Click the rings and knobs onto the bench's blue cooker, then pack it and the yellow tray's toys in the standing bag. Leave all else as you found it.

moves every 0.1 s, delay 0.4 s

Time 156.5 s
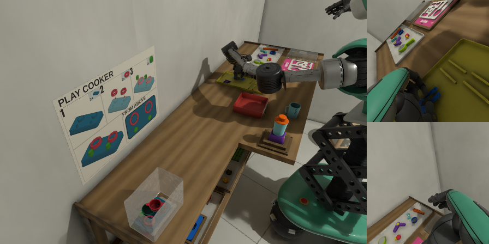C537 R698586611424564514509490599096t515488623i521606624m504606625r487607622l472604602e782628568 L574659565501600499433500426007t518468606i518439608m507455565r490458557l479459552e581613470

L500485500
L500494500
hold
hold
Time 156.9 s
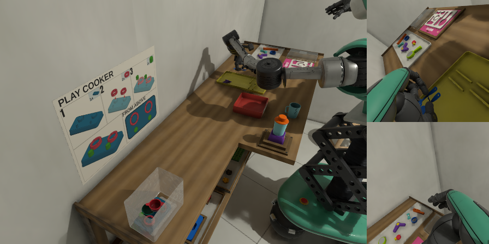C537 R698586611424564514509490599096t515488623i521606624m504606625r487607622l472604602e782628568 L574645564501600499433500426007t518468606i518439608m507455565r490457557l479459552e580607470

B500502502
B500510512
B500522528
B499535544
B498546556
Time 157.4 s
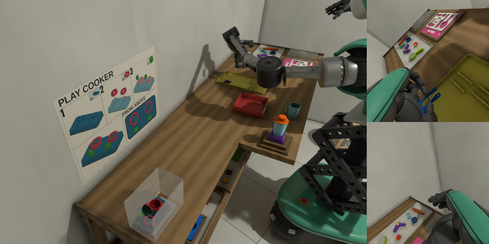C537 R698586611424564514509490599096t515488623i521606624m504606625r487607622l472604602e782628568 L574643564501600499433500426007t518468606i518439608m507455565r490457557l479459552e580607471

B497552564
B497553566
L502498500 B498550562
B498543554
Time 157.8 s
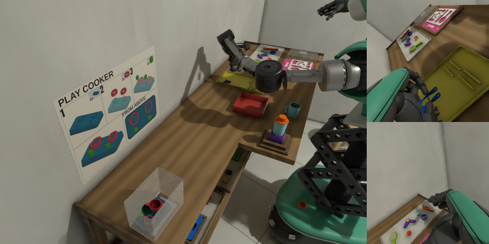C537 R682587605423563507501490600096t515488623i521606624m504606625r487607622l472604602e768628568 L562643549500600499439499421007t518468606i518439608m507455565r490457557l479459552e574607455

B499532541
B500519524
hold
hold
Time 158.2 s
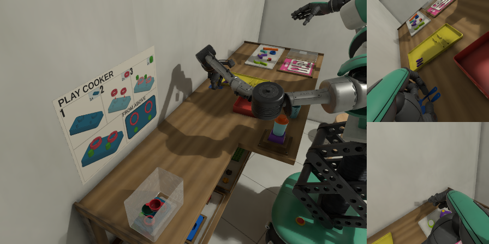C537 R637586578424564492481489598096t515488623i521606624m504606625r487607622l472604602e727628560 L532643498501600500457500410007t518468606i518439608m507455565r490457557l479459552e564607407

hold
hold
hold
hold
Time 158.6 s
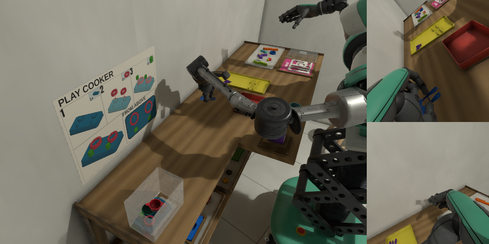C537 R626586569424564487475489596096t515488623i521606624m504606625r487607622l472604602e719628558 L526643483501600500463501407007t518468606i518439608m507455565r490457557l479459552e563607398

hold
hold
hold
hold
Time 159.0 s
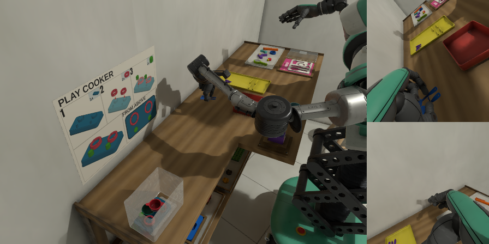C537 R626586569424564487475490596096t515488623i521606624m504606625r487607622l472604602e719628558 L525643483501600500462500407007t518468606i518439608m507455565r490457557l479459552e563607398

L500489499
L499478499
L493470495501498501500
L486469489502496503500
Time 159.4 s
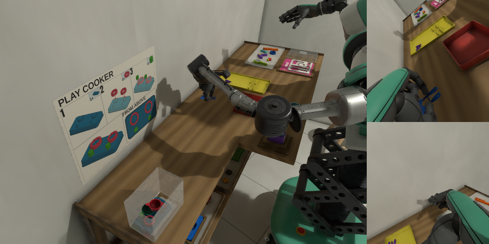C537 R626586569424564487475490596096t515488623i521606624m504606625r487607622l472604602e720628558 L526643484501600500462500407007t518468606i518439608m507455565r490457557l479459552e563607398

L481478483504488507500
L478489480507481511500
L474496476509478512500e510501455
L470497473510478513500
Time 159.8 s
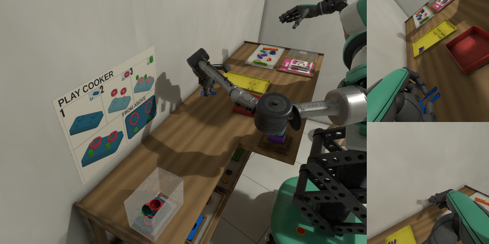C537 R626586570424564487475490596096t515488623i521606624m504606625r487607622l472604602e720628558 L524633483500600501464501407007t518468606i518439608m507455565r490457557l479459552e563603397

L469499472509477513500
L470499472509477513500
L471500472509477514500
L472499472509477513500
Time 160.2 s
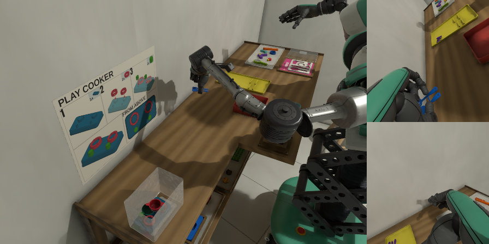C537 R626586569424564487475490596096t515488623i521606624m504606625r487607622l472604602e719628558 L512629474483598509490508401007t518468606i518439608m507455565r490457557l479459552e566603380

L472499470509477510500
L471499467508476506500
L471498463508474503500
L472498461508473501500
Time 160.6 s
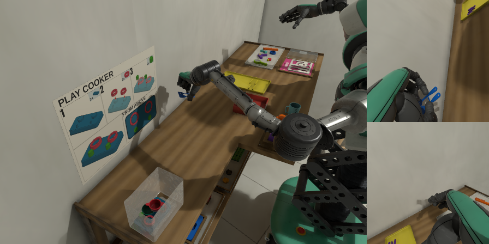C537 R626586569424564487475490596096t515488623i521606624m504606625r487607622l472604602e719628558 L498628462460591513522522405007t518468606i518439608m507455565r490457557l479459552e572604366

L475498460507473500500
L478498459507473500500e505498494
L481499458508473500500e505496493
L484499457508473501500e505499494
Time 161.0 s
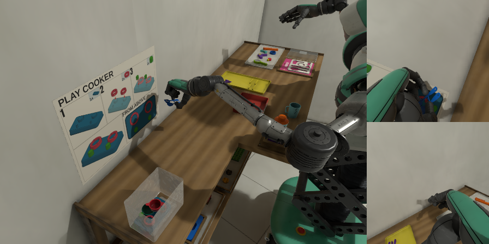C537 R626586569424564487475490596096t515488623i521606624m504606625r487607622l472604602e719628558 L487628449451587508548535419007t518468606i518439608m507455565r490457557l479459552e576604361

L487501456507472501500
L489500455508472501500t499498499i501506497
L493501454508473502500
L496500452508473501500
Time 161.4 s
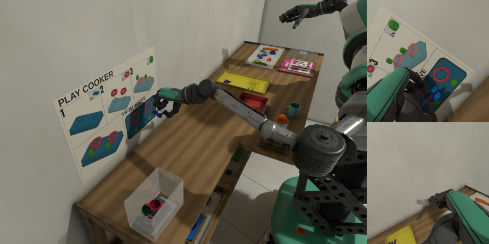C537 R626586569424564487475490596096t515488623i521606624m504606625r487607622l472604602e720628558 L476627429450586498577544453007t518468606i518439608m507455565r490457557l479459552e579603357

L499499453507473499500
L500500454507474496500
L501499457506474492500
L503499460506475488500
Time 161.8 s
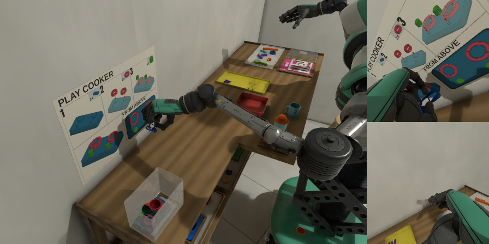C537 R626586569424564487475490596096t515488623i521606624m504606625r487607622l472604602e720628558 L472627412450586490587548487007t518469607i518439608m507455565r490457557l479459552e580603355

L505499462506476487500
L506499461507476486500e489495512
L506498461507476486500
L507498460506476486500
